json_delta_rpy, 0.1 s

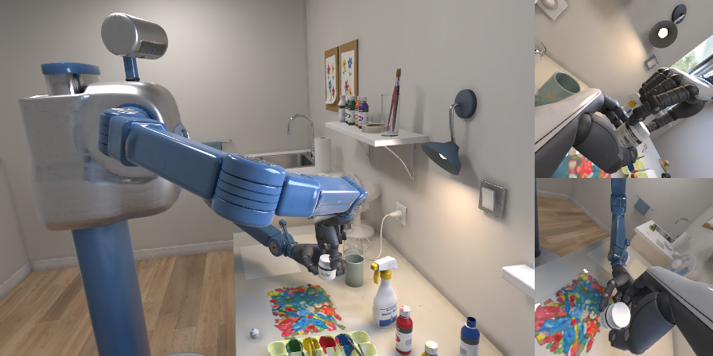R 631 -186 197, 1 -1 -100, -10 99 -2, 42, tips 22 23 177, 22 109 178, 9 62 105, -14 57 94, -30 56 85. L 627 -175 147, -3 -100 -3, -100 3 0, 49, tips 22 -31 177, 33 -103 178, 8 -101 178, -15 -61 80, -31 -60 72. Camera 363 -1206 754, 8 96 -26, 99 -10 -7

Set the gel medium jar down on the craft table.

{"right": {"position": {"x": -0.7, "y": 0.1, "z": -0.4}, "rotation": {"roll": 0.4, "pitch": 0.9, "yaw": -0.1}, "thumb": {"thumb_x": 0.0, "thumb_y": 1.9, "thumb_z": 0.0}, "index": {"index_x": 0.1, "index_y": -2.0, "index_z": -0.2}}, "left": {"position": {"x": 0.0, "y": 0.1, "z": 0.0}, "grip": 0.25}}
